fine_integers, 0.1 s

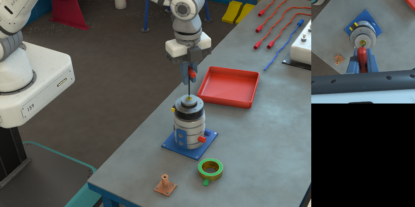R 676 98 229, 0 -1 -100, 58 81 0, 13. Camera 1184 -835 971, -44 66 -61, 86 51 -6
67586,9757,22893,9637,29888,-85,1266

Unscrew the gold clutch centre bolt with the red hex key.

67551,9760,22856,17283,26256,-86,0
